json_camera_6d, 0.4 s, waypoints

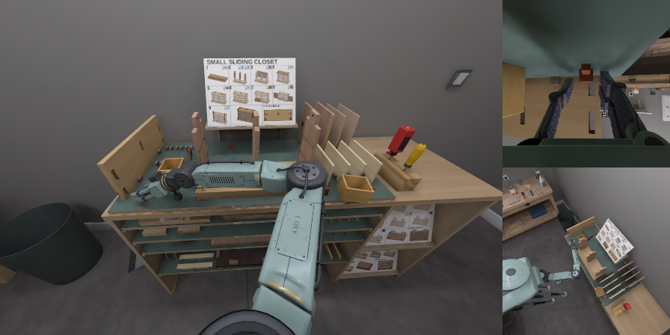R -414 93 646, -86 29 42, -19 59 -79, 45. Base. Camera 509, 0 -80 -60
{"arm": {"position": [-0.414, 0.093, 0.646], "rotation": [0.476, 0.756, 0.449, -0.190, 0.587, -0.787], "gripper": 0.045}, "base": [0.000, 0.000, 0.000]}

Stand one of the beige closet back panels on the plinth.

{"arm": {"position": [-0.384, 0.082, 0.629], "rotation": [0.480, 0.752, 0.451, -0.190, 0.592, -0.783], "gripper": 0.046}, "base": [0.000, 0.000, 0.000]}
